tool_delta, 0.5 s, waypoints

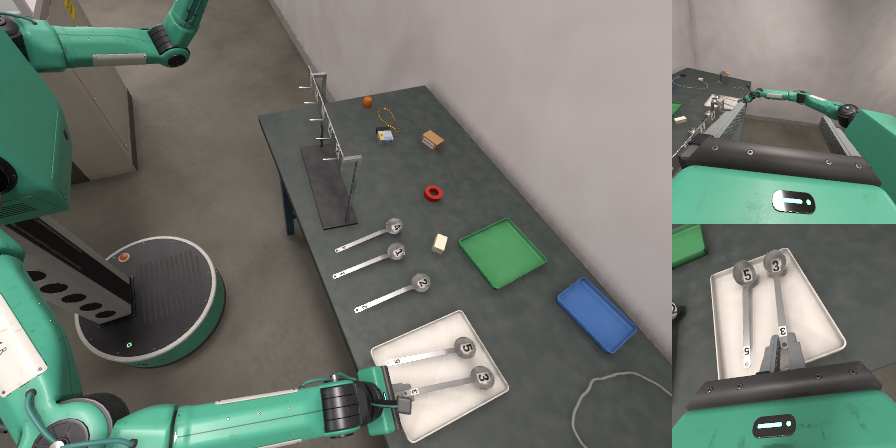R 210 735 41, 76 63 14, 17 0 -98, 12. L -231 274 753, 18 7 -98, -98 -11 -19, 110. Base. Camera 773, 7 84 54, 100 -8 0

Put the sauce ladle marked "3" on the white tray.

R486500511500494500518 L500500500500500500500 B500500500
